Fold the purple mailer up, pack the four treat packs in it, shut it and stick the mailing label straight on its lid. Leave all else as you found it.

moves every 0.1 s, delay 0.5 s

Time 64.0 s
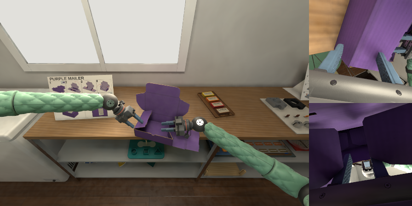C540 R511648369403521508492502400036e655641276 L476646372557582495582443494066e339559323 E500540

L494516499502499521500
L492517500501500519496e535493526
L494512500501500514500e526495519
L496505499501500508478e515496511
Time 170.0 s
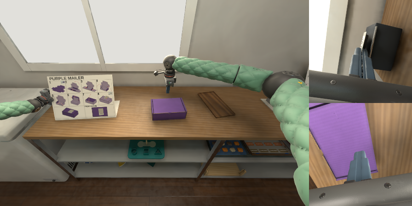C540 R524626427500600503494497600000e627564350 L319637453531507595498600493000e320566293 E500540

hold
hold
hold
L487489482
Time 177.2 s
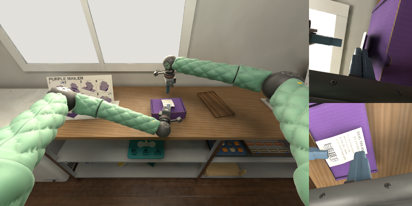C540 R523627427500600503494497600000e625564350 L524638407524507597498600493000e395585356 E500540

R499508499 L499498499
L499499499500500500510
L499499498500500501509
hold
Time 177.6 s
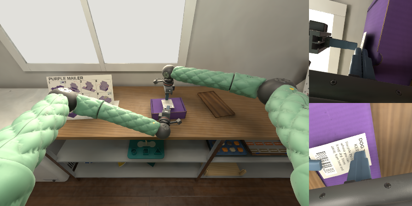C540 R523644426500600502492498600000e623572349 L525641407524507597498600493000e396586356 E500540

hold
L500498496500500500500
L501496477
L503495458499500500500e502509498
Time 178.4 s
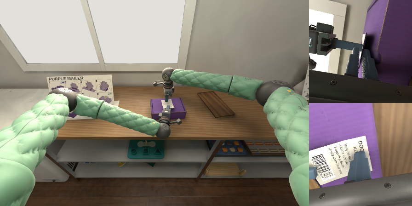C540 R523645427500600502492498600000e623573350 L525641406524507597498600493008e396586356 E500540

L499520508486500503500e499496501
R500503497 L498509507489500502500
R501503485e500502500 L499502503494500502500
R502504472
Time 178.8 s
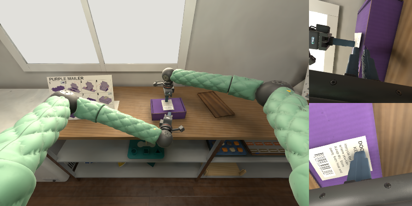C540 R523645427500600503492497600000e623574350 L526644392523519596496598482008e397589356 E500540

R503504463 L499499500
R503504461
R502505462
R502504465
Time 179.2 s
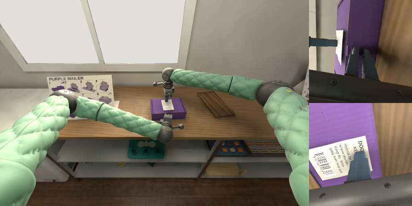C540 R523646425500600503492497600000e624573349 L526652395522537590491593464008e396588355 E500540

R501504477
hold
hold
R499503496
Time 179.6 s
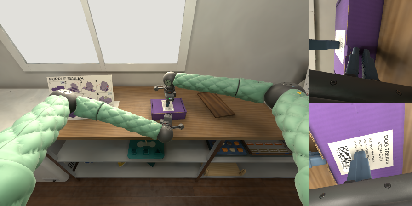C540 R524646413500600504492496600000e630573346 L525652395521537590491593464008e396588356 E500540

R500501496498500500540 L498496498
R500492498498500500540e495496504 L490485486500501500500
R499483502499500500540 L478471475500502500540
R497483513497501499540 L466465476500502500540e462478490
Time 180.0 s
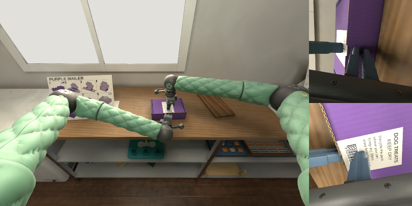C540 R524646406500600504492496600000e634574343 L525652395521537590491593464008e396588356 E500540

R497491523495501499540 L458465485500501499540e457475486
R497497528494501499527 L455467491500500499540e453475482
R498498530494501500500 L455467493500499500540e453473480
R498497529494501500500 L457467492500500500540e456473477
R499499527494501500500 L460469492501500500535
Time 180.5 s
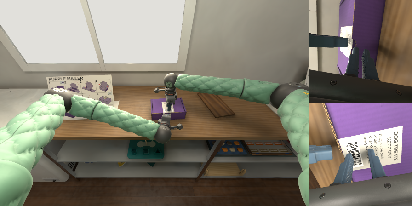C540 R524642407500600502492498600050e632571344 L519644388523538590490593463008e385582353 E500540

R498507516 L474480494
R499515504 L491492497
R501516499
R502511499
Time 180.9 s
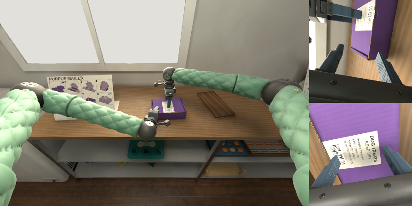C540 R524641420501600492494508599086e624571350 L500630384523538589491592463086e366570344 E500540

hold
R501501499
hold
hold
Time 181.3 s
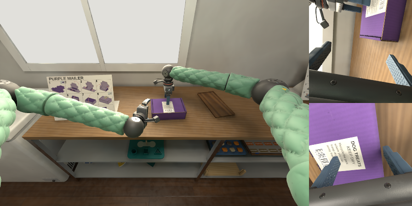C540 R524646426501599487494513599086e620574352 L491623383523537590491593464110e359566340 E500540

hold
hold
L502499499
hold
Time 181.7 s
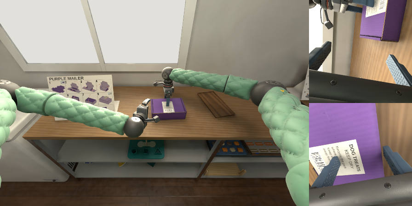C540 R523647426501599487494513599086e619575352 L491624383523537590491593464110e359567340 E500540

hold
hold
R501500501501500500489
R501500502501500500479
R501500503
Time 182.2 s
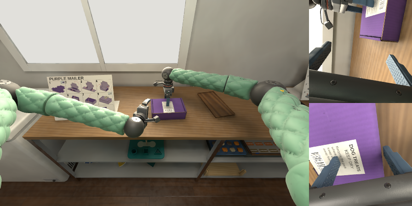C540 R524647426501599487494513599086e619575352 L492624383523537590491593464110e359567340 E500540

R500499503
R500501501
R500501500
hold
hold
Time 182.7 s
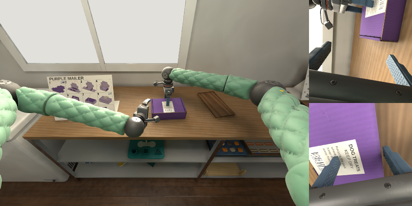C540 R524647427501599486495514599068e619575352 L492624383523537590491593464110e359567340 E500540

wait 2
R500489500501500500519
R500480498502500500500e497492503
R501483484506499500500e511491496 L501498499
R502493468509500500500e522498489
R504498461510500501500e525504486
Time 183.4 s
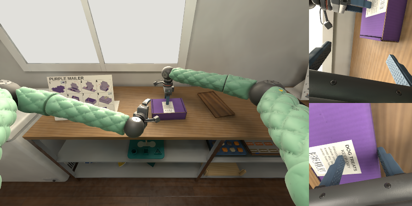C540 R524647428501599487494513599066e618575353 L492624383523537590491593464110e359567340 E500540

R503499464509500501500e520504488
R502506477e510506493
R501512492501500500500
R500514500
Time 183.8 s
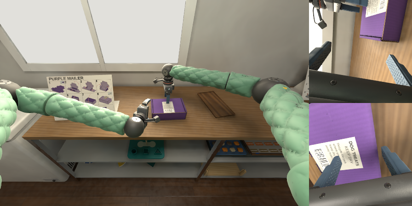C540 R524642425501600490494510599085e622571351 L492624383523537590491593464110e359567339 E500540

R499511500
R500505498
R500505498
hold
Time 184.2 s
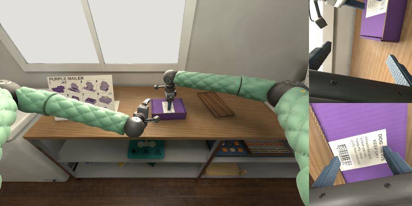C540 R524643412500600503494497600085e632572346 L492624383523537590491593464110e359567341 E500540

hold
R502482498
R505460499499500500526
R518451502e511479496
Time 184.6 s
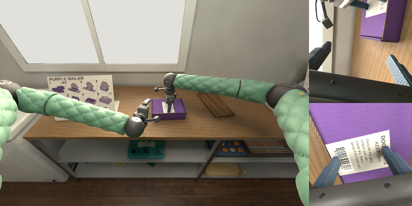C540 R525646412500600503494497600084e632573345 L492624383523537590491593464110e359567340 E500540

R532457503e519479490
R543462505e523482486
R545469505
R547472506
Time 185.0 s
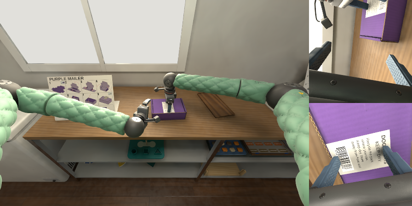C540 R525644412500600503494497600085e632572345 L492624383523537590491593464110e359567340 E500540

R544473506
R527483503
R507494500
hold
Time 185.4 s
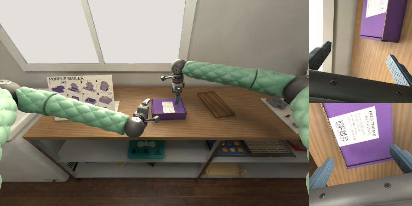C540 R537625413500600503494497600110e641562340 L492624383523537590491593464110e359567340 E500540

hold
hold
hold
R499498498
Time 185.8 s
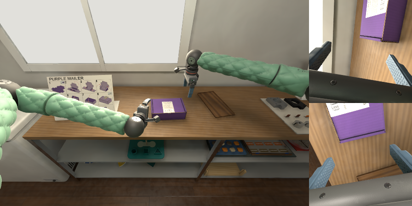C540 R554615416500600502494498600110e650558332 L491624383523537590491593464110e358567340 E500540

hold
R498498498
hold
R499498499
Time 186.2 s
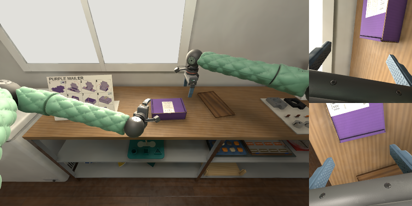C540 R554615416500600502494498600110e651558332 L492624383523537590491593464110e359567340 E500540

hold
hold
hold
hold
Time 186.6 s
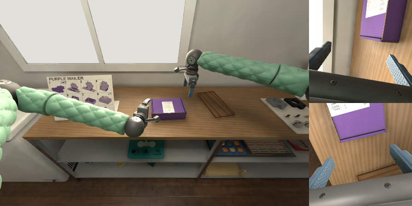C540 R554615416500600502494498600110e651558333 L492624383523537590491593464110e359567340 E500540

hold
hold
hold
hold
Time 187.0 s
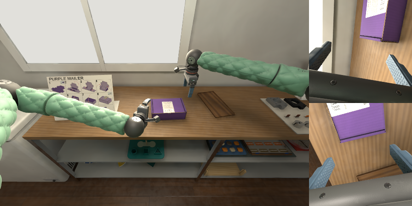C540 R554615416500600502494498600110e651558333 L492624383523537590491593464110e359567340 E500540

hold
hold
hold
hold
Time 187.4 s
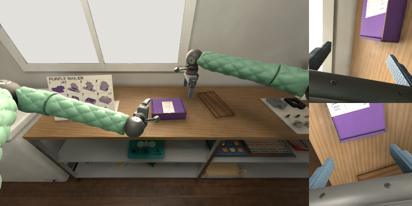C540 R554615416500600502494498600110e650558333 L492624383523537590491593464110e359567340 E500540

done
